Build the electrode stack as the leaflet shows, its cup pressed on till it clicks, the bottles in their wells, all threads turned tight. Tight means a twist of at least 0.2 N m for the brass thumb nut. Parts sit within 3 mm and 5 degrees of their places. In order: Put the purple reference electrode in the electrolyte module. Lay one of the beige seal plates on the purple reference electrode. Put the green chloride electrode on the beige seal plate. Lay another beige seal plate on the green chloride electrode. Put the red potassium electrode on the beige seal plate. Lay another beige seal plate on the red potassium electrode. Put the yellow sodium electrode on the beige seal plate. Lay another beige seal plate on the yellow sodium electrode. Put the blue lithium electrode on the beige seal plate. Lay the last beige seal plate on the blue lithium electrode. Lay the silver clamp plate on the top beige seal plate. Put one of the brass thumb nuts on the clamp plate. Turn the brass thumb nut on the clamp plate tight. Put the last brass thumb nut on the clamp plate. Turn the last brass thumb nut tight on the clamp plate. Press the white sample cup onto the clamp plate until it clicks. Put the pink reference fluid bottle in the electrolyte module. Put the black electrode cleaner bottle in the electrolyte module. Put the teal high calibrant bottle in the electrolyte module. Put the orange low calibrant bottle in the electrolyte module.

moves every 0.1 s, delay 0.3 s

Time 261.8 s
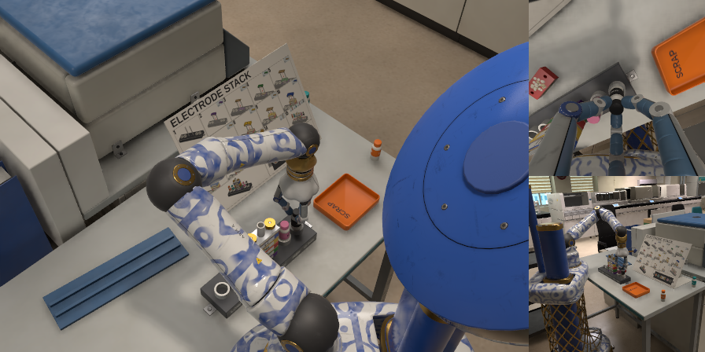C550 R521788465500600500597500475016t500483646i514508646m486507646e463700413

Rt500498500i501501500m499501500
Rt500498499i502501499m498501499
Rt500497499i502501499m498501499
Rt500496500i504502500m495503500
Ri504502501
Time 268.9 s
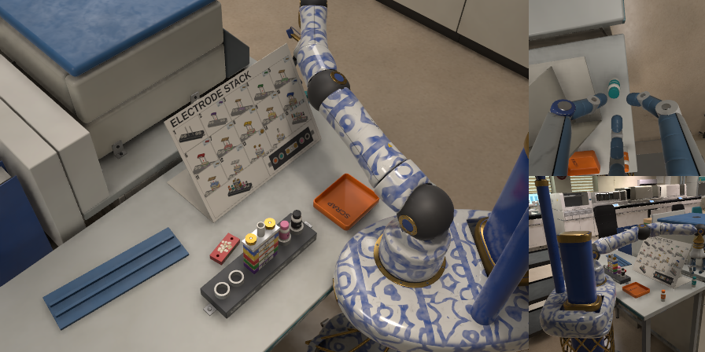C550 R532785580500600500599500513033t500475646i522512647m479513647e538723499

R497522498
R498521499
R500517500
R500513500
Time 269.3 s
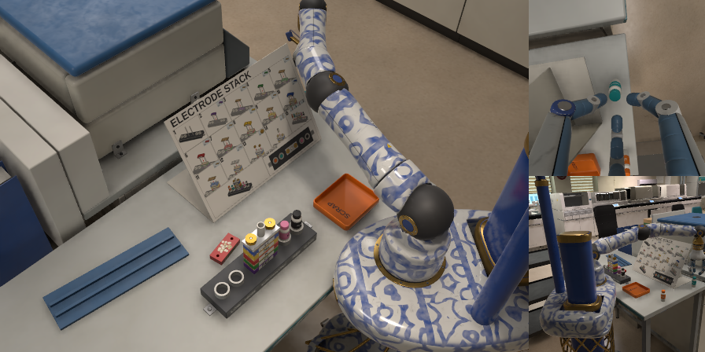C550 R531789580500600500599500513033t500475646i522512647m479513647e536724498

R500506500
hold
hold
Rt500504500i495497500m505497500
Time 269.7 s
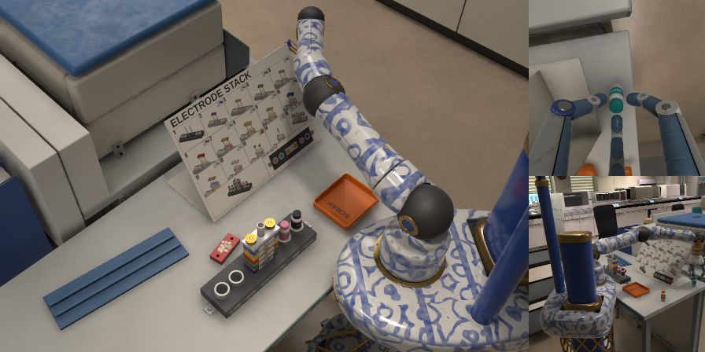C550 R531796579500600500599500513033t500475646i522512647m479513647e535727498

hold
Rt500504500i495497500m505497500
Rt500504501i495497500m505497500
Rt500504501i495497500m505497500
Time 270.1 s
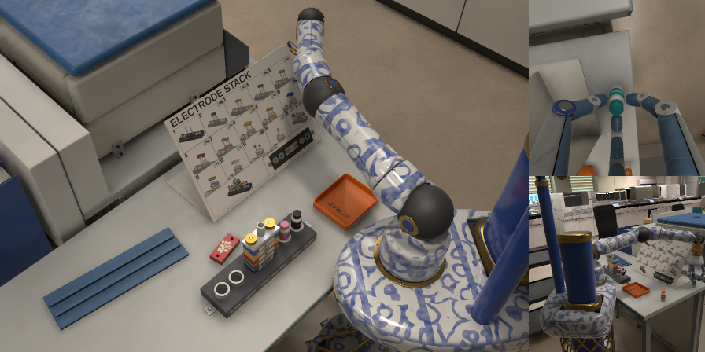C550 R531797579500600500599500513029t500477646i519511647m481511647e535727498

Rt500505500i495497500m505497500
Rt500502499i498499499m502499499
Rt500504498i494497497m506497497
Rt500508496i490495494m510494494
